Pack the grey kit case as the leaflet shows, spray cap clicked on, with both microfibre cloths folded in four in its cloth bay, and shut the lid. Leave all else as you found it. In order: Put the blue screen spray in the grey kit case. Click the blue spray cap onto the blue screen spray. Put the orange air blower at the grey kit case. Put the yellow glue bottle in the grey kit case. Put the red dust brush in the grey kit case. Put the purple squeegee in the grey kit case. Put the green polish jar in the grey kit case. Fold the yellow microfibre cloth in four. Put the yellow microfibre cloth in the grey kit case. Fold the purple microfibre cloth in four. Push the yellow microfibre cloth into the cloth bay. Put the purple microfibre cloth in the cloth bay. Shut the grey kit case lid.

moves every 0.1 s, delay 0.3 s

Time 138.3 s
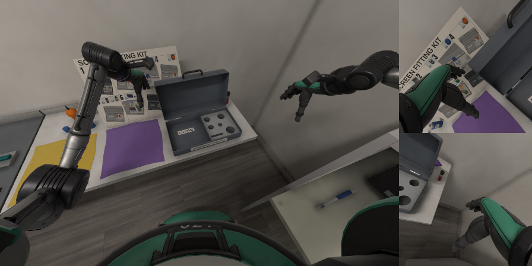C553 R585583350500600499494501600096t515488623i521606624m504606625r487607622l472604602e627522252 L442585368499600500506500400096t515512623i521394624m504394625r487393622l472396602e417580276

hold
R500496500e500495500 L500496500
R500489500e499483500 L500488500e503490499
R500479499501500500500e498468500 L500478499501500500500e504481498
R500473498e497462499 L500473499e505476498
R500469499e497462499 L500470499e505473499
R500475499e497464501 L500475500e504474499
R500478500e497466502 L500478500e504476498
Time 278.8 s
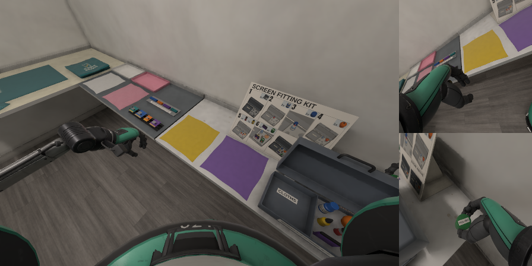C550 R679615299462592488519520596034t515521624i524570626m507571625r490543556l478542551e624554240 L438610328500600500462500407027t516474625i524433625m507432626r490459566l479460559e378559238

R518495485499513499500e502494493
R509497493e500496496
R502498499500502499500
R500499500
hold
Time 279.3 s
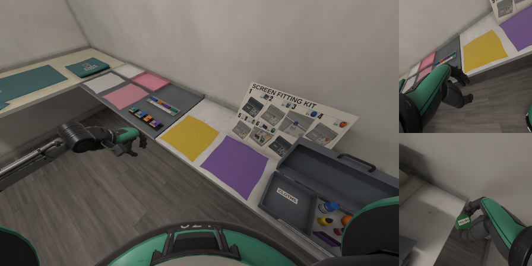C550 R694610287460592503553521582034t515521624i524570626m507571625r490543556l478542551e625551235 L438610328500600500462500407027t516474625i524433625m507432626r490459566l479460559e378559238

hold
B502506496
B505516488
B510528479
B514538471
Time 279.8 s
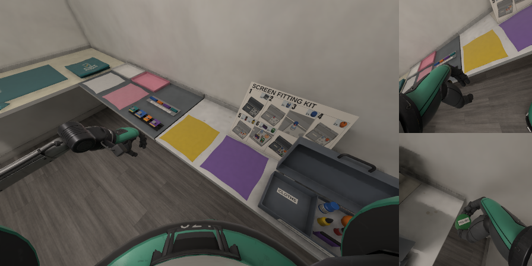C550 R695610286461592504555520581034t515521624i524570626m507571625r490543556l478542551e625551234 L438610328500600500462500407027t516474625i524433625m507432626r490459566l479460559e378559238

B517548464
B520556458
R499499501500500500500 B523561454
B524564451
B524565450
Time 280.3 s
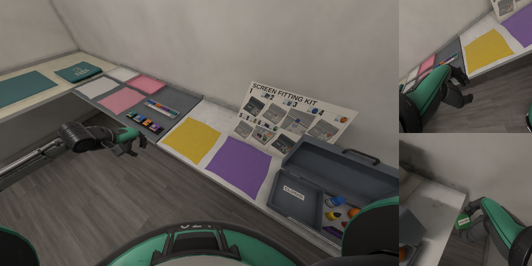C550 R694610286461592503555520581034t515521624i524570626m507571625r490543556l478542551e625551234 L438610328500600500463500407027t516474625i524433625m507432626r490459566l479460559e378559238

B524565451
B523561454
R500500500 B520555458
B517547464
B514538471
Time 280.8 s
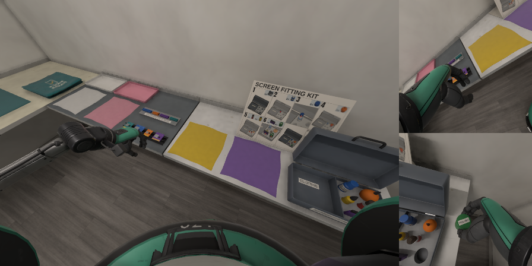C550 R695610287461592504555520581034t515521624i524570626m507571625r490543556l478542551e625551234 L438610328500600500463500407027t516474625i524433625m507432626r490459566l479460559e378559238

B510527479
B505516488
hold
hold
hold
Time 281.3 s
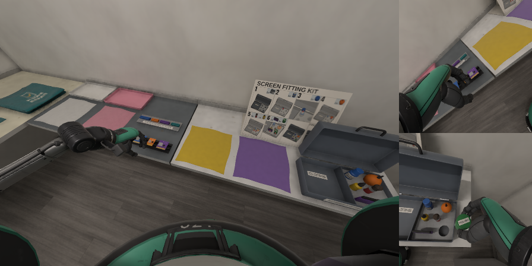C550 R695610286461592504555520581034t515521624i524570626m507571625r490543556l478542551e626551234 L438610328501600500463500407027t516474625i524433625m507432626r490459566l479460559e379559237

hold
hold
hold
hold
hold
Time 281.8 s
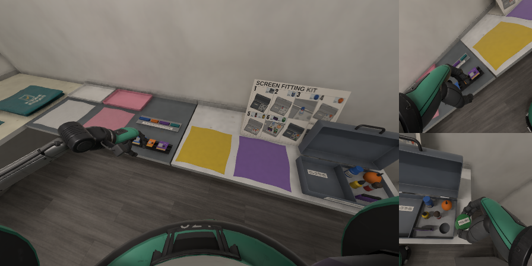C550 R694611286461592504555520581034t515521624i524570626m507571625r490543556l478542551e625551234 L438610328500600500462500407027t516474625i524433625m507432626r490459566l479460559e377559238

hold
R489505501500498500500
R477512503501495500500
R467522503501493500500
R466528503502492500500
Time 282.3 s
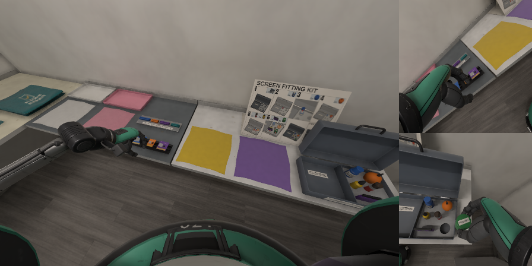C550 R695610287461592503555520581034t515521624i524570626m507571625r490543556l478542551e625551234 L438610328500600500462500407027t516474625i524433625m507432626r490459566l479460559e378559238

R477530502t503520495
R490526502501498500500
R498516501
hold
hold
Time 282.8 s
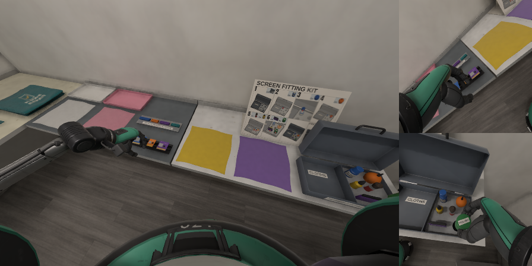C550 R682621288461592501546519587034t515521624i524570626m507571625r490543556l478542551e620560224 L438610328500600500463500407027t516474625i524433625m507432626r490459566l479460559e378559238

hold
hold
R500500500
R500502500
R500505500
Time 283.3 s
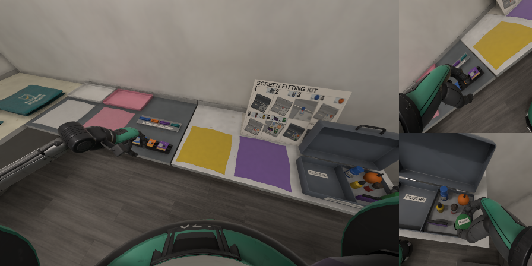C550 R681625288461592501546519587034t516521624i524570626m507571625r490543556l478542551e619562225 L438610328500600500462500407027t516474625i524433625m507432626r490459566l479460559e378559238

R499506500
R499505500
R500505499
R500505499
R500505500
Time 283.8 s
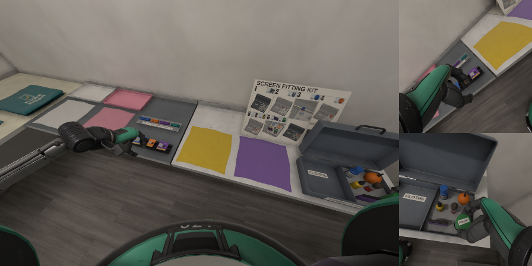C550 R681627288461592501546519587034t516521624i524570626m507571625r490543556l478542551e619562225 L438610328500600500462500407027t516474625i524433625m507432626r490459566l479460559e378559238

R500505500
R500505500
R500505500
R500506500
R500505500
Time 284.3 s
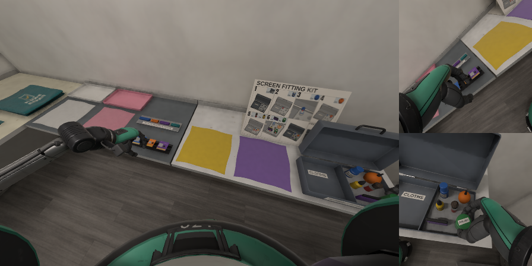C550 R681630287461592501546519587034t516521624i524570626m507571625r490543556l478542551e619563227 L438610328500600500462500407027t516474625i524433625m507432626r490459566l479460559e378559238

R500505500
R500505500t501520495i498488497m499491498
R500505500
R500505500
R500504500
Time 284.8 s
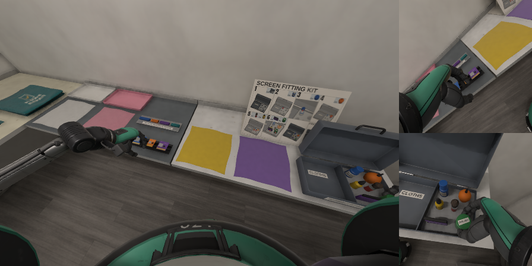C550 R681633287461592501546519587034t516521624i524570626m507571625r490543556l478542551e619564228 L438610328500600500462500407027t516474625i524433625m507432626r490459566l479460559e378559238

R500499500
hold
hold
hold
hold
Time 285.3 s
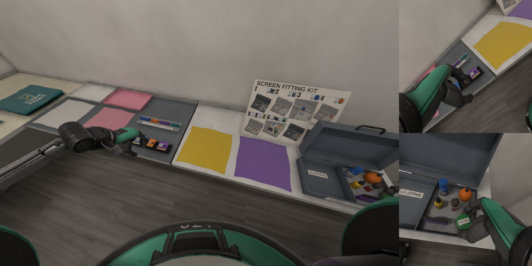C550 R681634288461592501546518587034t516521624i523570625m506571625r490543556l478542551e619565229 L438610328500600500462500407027t516474625i524433625m507432626r490459566l479460559e378559238

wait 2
R500500500 Lt499502501i500496501m499499500
Lt499512502i500485503m499491501r500502507l500500502
Lt499526501i499476502m499479502r499494534l501502520
Lt500532498i497470498m498474502r496463553l498484544
Lt501525496i497478496m498474499r498437543l493448543
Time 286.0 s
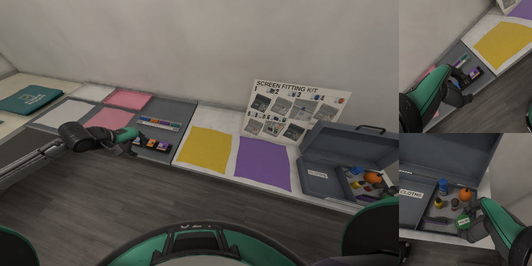C550 R681634288461592501546519587034t515521624i523570625m506571625r490543556l478542551e619565229 L438610328500600500462500407028t515475625i524432626m507432626r490459566l479460559e378559238

Rt500520495 Lm499482497r498442517l491441521
Lr500476501l496456497
Lr500489498l500483495
Lr500495499l501494497
Ll500497498
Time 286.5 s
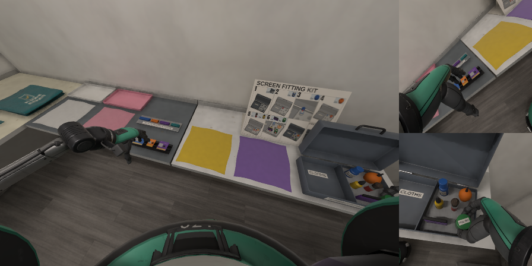C550 R681634288461592501546519587034t515521624i523570625m506571625r490543556l478542551e619565229 L438610328500600500462500407096t515510623i521396625m504397627r487404624l473416610e378559238

Rt501514497i499492498m500493498
Rt500504500i500498500m500498500
Rt500499500i500501500m500501500 Ll499496498
Rt500499500i500502500m500502500
Rt500499500i500502500m500502500
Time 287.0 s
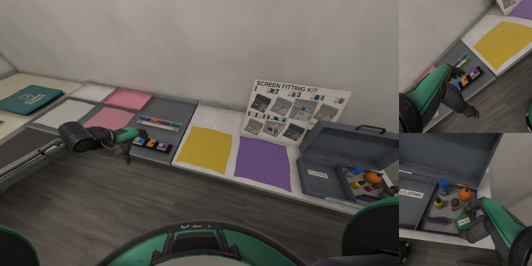C550 R681634288461592501546519587034t514521624i523570625m506571625r490543556l478542551e619565229 L438610328500600500462500407096t516512623i521396625m504394625r487393622l473400604e378559238

Rt500498500i500502500m500502500
Ri500502500m500502500
Rt500499500i500502500m500502500r500499501l500500501
R499497500t500501500i500502500r500498504l500498504
R499487500l500499503
R496476501r500499506l501498505
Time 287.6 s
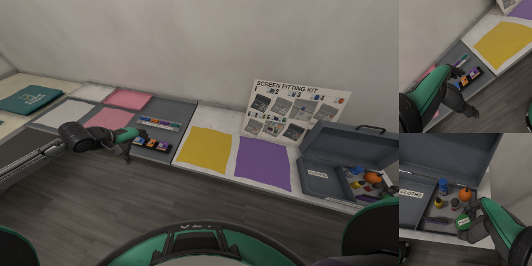C550 R681634288461592501546519587041t514518624i524574626m506574626r490543556l478542551e619565229 L438610328500600500462500407096t516512623i521396625m504394625r487393622l472396602e378559238

R487466505l501500503
R478463509r500500504l500500503
R477468509l500500502
R483477507501500500500r500500502
R491489504l501500501
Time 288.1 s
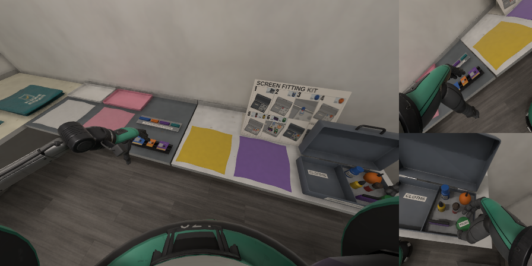C550 R678626288461592501546519587042t514518624i524576626m506575626r490541562l478540556e618563223 L438610328500600500462500407096t516512623i521395625m504394625r487393622l472396602e378559238

Rl501500501
Rr500499501
hold
hold
hold
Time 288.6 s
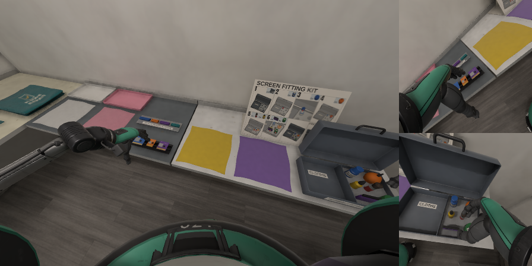C550 R671616291462592502546518587042t514518624i524576626m506575626r490541565l479540559e616562216 L438610328500600500463500407096t516512623i521395625m504394625r487393622l472396602e378559238

Rt500497501i500504501m500501500r500500501
Rt500489502i499513502m500509501r500497509l500499504
Rt500478500i498521500m499519501r499510538l501498523
Rt501475498i498520498m498523500r497538552l498519544
Rt501481497i498516497m498521498r498565540l493556540
Ri499509498r499555515l492563516
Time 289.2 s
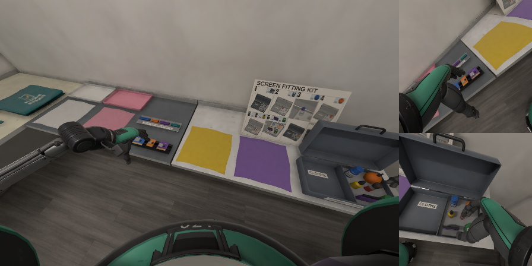C550 R671616291461592502546518587058t514511626i523585628m506581627r490537573l479538563e616562216 L438610328500600500462500407096t516512623i521395625m504394625r487393622l472396602e378559238

Rm500506499r500524501l496537499
Rr500510498l500514495
Rr500505499l500505498
Rl500505497
hold
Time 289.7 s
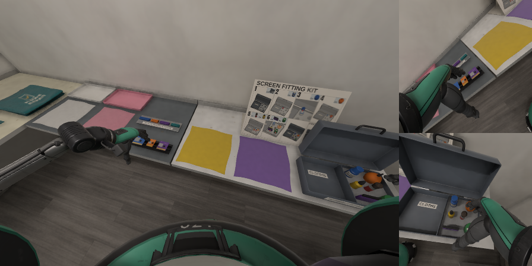C550 R671616291461592502546518587096t515488623i521606624m504606625r488602622l472599605e616562216 L438610328500600500462500407096t516512623i521395625m504394625r487393622l472396602e378559238

Rt500501500i500499500m500499500r500498500l500499501 Lt499496501i500501500m500501500r500501500l500501500
R491500504500499499500t500506501i500494501m500493500r500493500l500494503 L506501505500501500500t499487502i500507501m500507500r500507500l500505503
R478500509t500512501i500489501m500488500r500488500l500490505 L516503512500503499500t500483501i500511500m500512500r500512500l500508504
R461500516500498497500t500515501i500486501m500488500r500488500e490503482 L528505522500506499500t500486500m500512500r500512500
R449500522501497496500t500513500i500488500m500488500r500488500l500492503e488503480 L537507530500508499500t500489500i501505498m500512500r500512500l501507503
R442500526501497496500t500513500i500489500m500488500r500488500l500492501 L543507534500509499500i501507499m500512500r500512500l501507503
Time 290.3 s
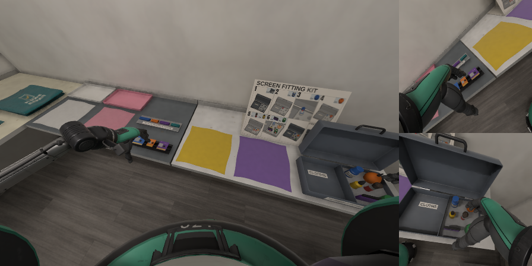C550 R669616293462593502546517587094t515492624i521601625m504602625r488601621l472598605e616563216 L440610329500600500462500408088t515504624i520403627m504399625r487398622l472399604e379560238

R440500526501497496500t500507500i500496500m500490500r500495500 L546508535500509499500t500496500i500501500m500502500r500506500l500508502
R439500526501497496500t500505500i500496500m500495500r500495500l500496500e487514494 L547508536500509499500t500490500i500503501m500499500r500503500l500506501
R439500526501497496500i500499500m500501500e488516499 L547508536500509498500t500498500i500505500m500503500r500503500
R440500526501497496500t500499500i500500499m500499500r500499500 L545511535500509498500i500504500l500503500
R440500526501496496500t500501500i500499500m500499500r500499500 L543515534500508498500i500504500m500505500
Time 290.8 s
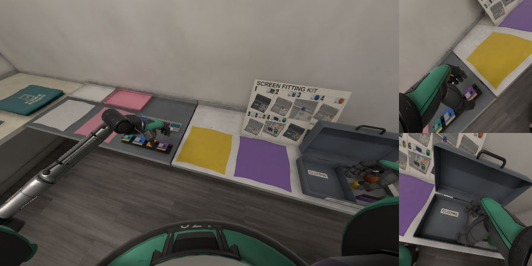C550 R643617304469595501543513589058t515511624i521584626m504583625r488585621l472585609e610565207 L459614345502600498449499414062t515489624i521411625m504413625r487415622l472412609e394577256

R440500526501496496500t500509500i500495500m500497500 L537525529500506499500t500496500m499500500
R440500526501496496500t500501500i500499500m500499500 L530536523501504499500t500501500i500501500m500501500
R440500525501497496500i501500500 L519538515501502499500i500501500m500501500
R439500525501497496500i500501500 L510532508
R439499526501497496500 L503520504
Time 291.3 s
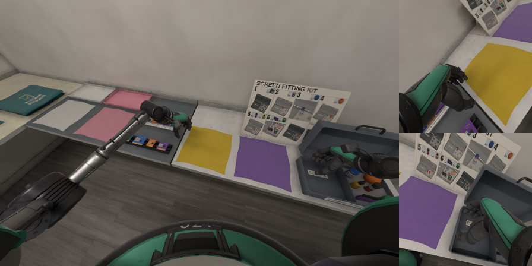C550 R612617317477597500538509592050t515516624i521580625m504581625r488582621l472584609e607570209 L480623361504600496438499422053t515485624i521418626m504417625r487418622l472416609e414581275

R439500526501497496500 L500510501501500500500
R440500526501497496500
R440500525501497496500
R440500525501496496500
R439501525501496497500
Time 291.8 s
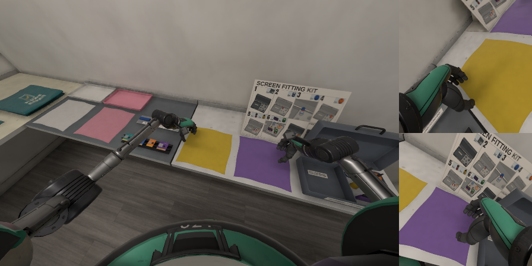C550 R582618329484599500534505594054t515513624i521581625m504581625r488582621l472584609e610576224 L485634365504600497436500423055t515488624i521418626m504418625r487418622l472416609e422583278

R439502525501497497500
R439504525501497496500
R445515523501497496500
R453530520501497497500
R468537513
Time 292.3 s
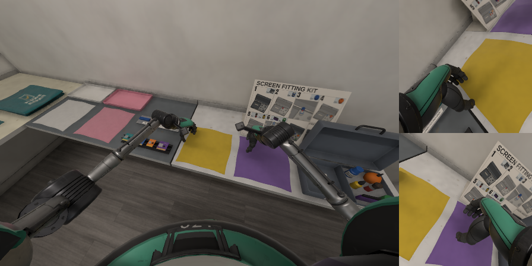C550 R551619342491600501529502596054t515513624i521581625m504581625r488582621l472584609e600587248 L484634365504600497436500423055t515488624i521418626m504418625r487418622l472416609e422584278

R482534507
R494523502 L501499499
hold
R501502499
hold
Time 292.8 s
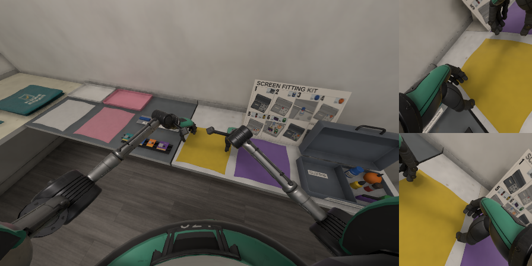C550 R534633350496600501526500596054t515513624i521581625m504581625r488582621l472584609e584594259 L485634365504600497436500423055t515488624i521418626m504418625r487418622l472416609e422584278

hold
R501503500 L499503500
R501512499 L498511499
R502520499501500500500 L497519497
R502523499 L496523497
R501520499 L497520497
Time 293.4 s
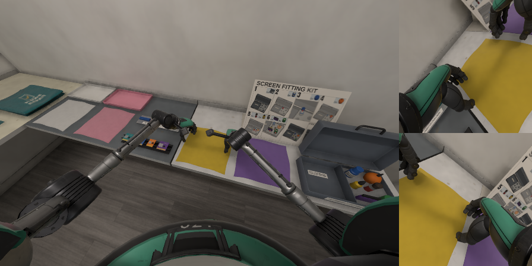C550 R534635349495600501526500596054t515513624i521581625m504581625r488582621l472584609e583595258 L484635365504600497436500423055t515488624i521418626m504418625r487418622l472416609e422584277

R500513499 L498513498
R500507499 L500507499
R500504499 L500504500
R500504500 L500503500
L500503500
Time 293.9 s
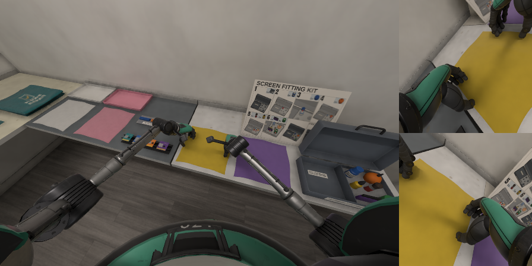C550 R534644349495600502526499596054t515513624i521581625m504581625r488582621l472584609e582596256 L483644364504600497436500423055t515488624i521418626m504418625r487418622l472416609e423585276

hold
hold
hold
Rt499500500
R500503500499500500500t500501500i500499500m500499500r500499500l500499500 Lt501498500i500501500m500501501r500501500l500501500
Rt500505500i500495500m500495500r500495500l500495500 L500504500t500495500i500505500m500505500r500505500l500505500
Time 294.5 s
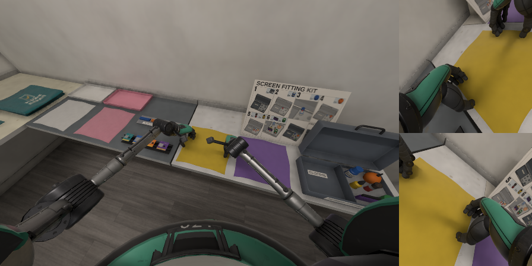C550 R535645349495600502527499596054t515512624i521581625m504581625r488582621l472584609e582596256 L483645364504600497436501423055t515488624i521418626m504419625r487418622l472416609e423586276

hold
R500504499t500505500i500495500r500495500l500496500 L499505499t500495500i500505500m500505500r500505500l500505500
Rt500504500i500495500m500496500r500495500l500495500 Li500506500m500505500r500505500l500505500
R500504500t500504500i500495500m500496500r500495500 Lt501495500i500506500r500505500l500505500
Rt500504500i500495500m500496500r500495500l500495500 L499504500i500506500m500504500r500505500l500505500
Rt500505500i500495500m500496500r500495500l500495500 Lt501495500i500506500m500504500r500505500l500505500
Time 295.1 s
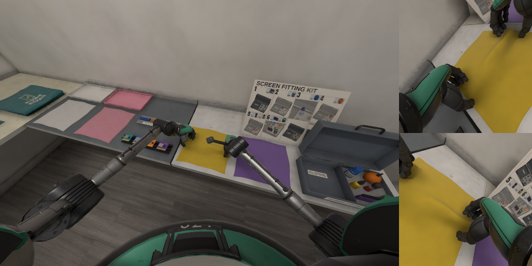C550 R534645349495600502526500596046t515515624i521575625m504577625r488576622l472578609e582596257 L483645364504600497436501423048t514486624i521424626m504424625r487424622l472422609e424586276

Ri500495500m500496501r500495500l500495500 Lt500495500i500506500m500504500r500505500l500505500
Rt500505500i500495500m500496501r500495500l500495500 L499505500t500494500i500506499m500504500r500505500l500505500
Rt500506500i500495500m500496500r500495500l500495500 Li500507499m500504500r500505500l500505500
Rt500506500i500495500m500495500r500495500l500495500 Lt500494500i500506500m500504500r500505500l500505500
Rt500506500i500495500m500496500r500495500l500494500 Lt500493500m500504500r500505500l500505500
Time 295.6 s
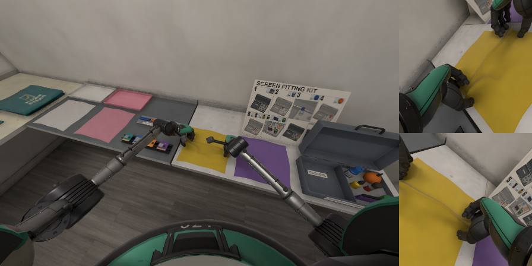C550 R534645349495600501526500596036t515518624i521567625m504571625r488568622l472570609e582596257 L483645364504600497436500423037t515483624i521434626m504430625r487432622l472431609e423586276

Rt500506500i500495500m500496500r500495500l500494500 L500504501t501493500i500504500m500504500r500505500l500505500
Rt500507500i500495500m499496500r500495500l500494500 Lt501492500i500506500m500504501r500505500l501505500
Rt500507500i500495500m499496501r500495500l501494500 L500505501t500492500m500504501r500506500l501505500
Rt500508500i500494500m500496501r500495500l501494500 Lt500492500i500506500m500505500r500506500l500505500
Rt500508499i500494500m500495500r500495500l500494500 Lt500492500i500506500m500506500r500506500l500505500
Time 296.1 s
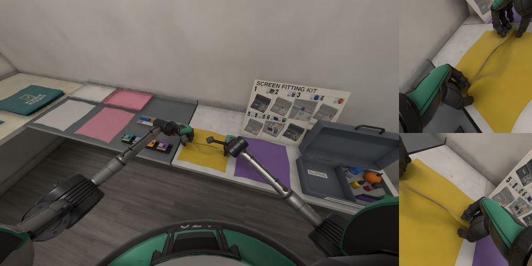C550 R534645349495600501526500596024t515522625i521559626m504564625r488560622l472561609e582596257 L483645364504600497436500423025t515479625i521442625m504435625r487440622l472439609e424585277

R501504500t500508499i500494499m500495500r500495500l500494500 Lt500492500i500506499m500505500r500506500l500505500
Rt500508500i500493499m500495500r500495500l500495500 Lt500491500i500505499m500505500r500506500l500505500
Rt500502500m500495500r500495500 L498505500t500491499m500506500l500505500
Ri500496499m500495500r500496500 Lt501491499m500506500
Ri500501500m500495500 L499505500t501497499m500506500
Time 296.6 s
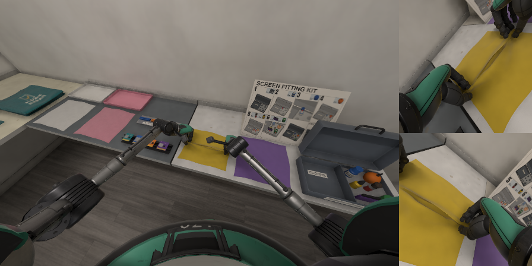C550 R534645349495600502526500596009t515531625i521553626m504557625r488552622l472551610e582596257 L483645364504600497436501423008t514469625i521451625m504442626r487450622l472447609e424586277

Rm500495500 Li500502499m499506499
Rm500495500 Lt501494498m500501499
R500505499t501507499i500498500m500500499 Lt501487497i499504499m500501499
Rt501513497i499495499m500500499 Lt502482495i499506498m500502498
Rt502518495i499492497m500498498 Lt502480494i499508497m500504498
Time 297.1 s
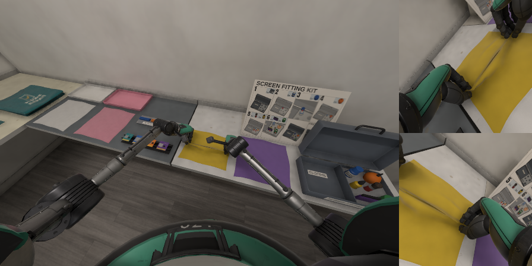C550 R534645349495600502526500596003t515531625i521550625m504549625r488547622l472549610e582596256 L484644364504600498436501423000t514467625i521453625m504450626r487453622l472451609e424586276

R501504500i499492497
Rt501516495
Li498510496
hold
Rm501497499
Lt502482494
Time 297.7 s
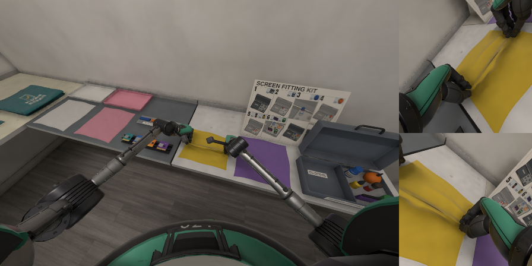C550 R534645349495600502526500596000t515535624i520547625m504549624r488547622l472549610e582596257 L483645364504600497436501423000t515464625i522451625m504450625r487453622l472451609e424586276

R501499501 L500500500
R501486502i500493497m500497499 L501487501
R502472504 L503472503
R502465504 L504463503t502482494
R501469502 L504468501
R500482501 L502482500
R500493501
hold
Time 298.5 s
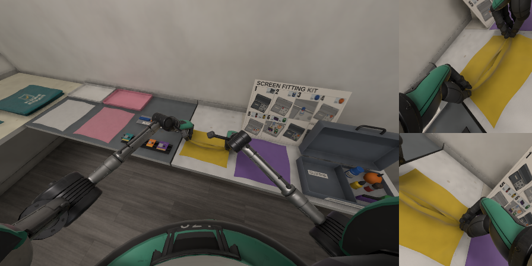C550 R535636350495600501526500596000t515537624i522549625m504548624r488547622l472549610e583595257 L484636364504600497436501423000t515463625i522451625m504451624r487453622l472451609e422584277

hold
hold
hold
hold
hold
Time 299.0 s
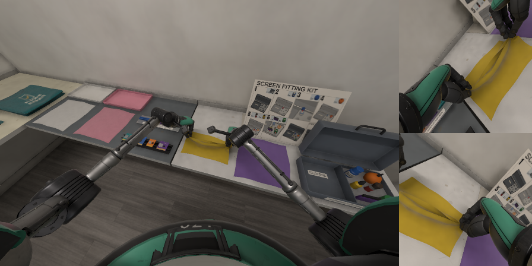C550 R535631350495600501526500596000t515537624i522549625m504548624r488547622l472549610e583595259 L485631365504600497436500423000t515463625i522451625m504451625r487453622l472451609e421583278

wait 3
R503489504501500500500 L503489505501500499500
R506477509503500499500 L506477510503500499500
R508466514505500499500 L509465515505500498500
R508465514505500498500 L509465514505500498500
R505478504507500498500e507496503 L506477505506500498500
R500497491508500498500 L500496492508500498500
R494517478507500498500 L495516479507500498500
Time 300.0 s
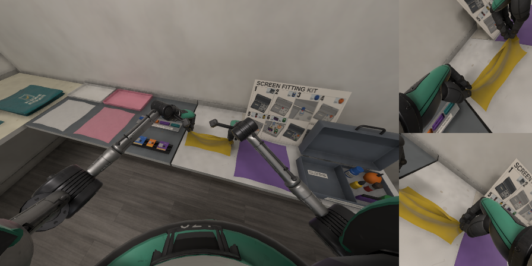C550 R537622355496600506526495596000t515537624i522549625m504548624r488547622l472549610e584594261 L487621369506600502436505423000t514463625i522451625m504451625r487453622l472451609e422582280

R490527472505500498500 L491527472505500498500
R489534469503500499500 L490534469503500498500
R490535469503500499500 L490535469503500499500
R490535470503500499500 L490535470503500499500
R490534471 L491534471503500499500
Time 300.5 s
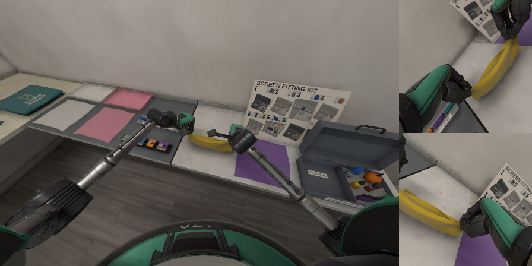C550 R536625348499599517526484595000t515538624i522549625m504548624r488547622l472549610e587594255 L486625362509599512437515424000t514463625i522451625m504451625r487453622l472451609e418585273

R491529475502500500500e501500481 L492529474
R494522480502500500500 L493522480501500499500
R497512489 L496512489
R499505496
Rm500497499
